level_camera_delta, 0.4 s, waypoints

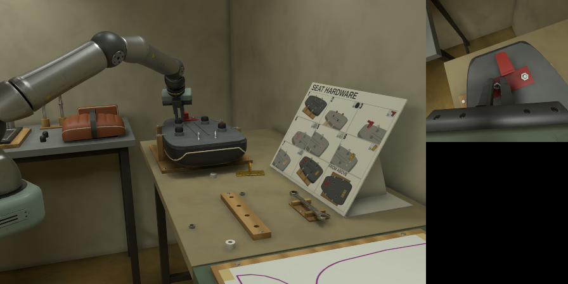R -144 297 1611, 1 86 51, 100 0 -1, 12. Base. Camera 418, -1 25 97, 100 4 0

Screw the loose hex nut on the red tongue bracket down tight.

R500501499500549500488 B500500500
